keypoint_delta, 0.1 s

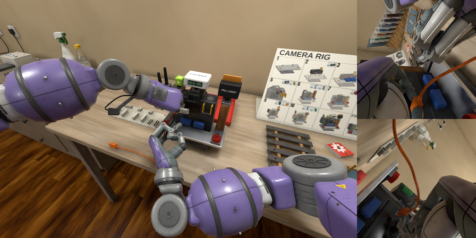R 1 297 322, 52 -27 81, -84 0 54, 0, tips 21 44 80, 18 48 124, 6 44 74, -10 40 66. L -6 297 401, 29 74 61, -92 3 40, 5, tips 18 -32 106, 18 -60 108, 7 -44 63, -10 -43 56. Base. Head 0 40. Camera 438, 0 64 77, 100 0 0

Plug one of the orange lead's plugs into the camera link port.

R496501514499497501499497501t500500500i500500500m500500500r500500500 L500500500504500498495500502t501490494i502512493m500500500r500500500
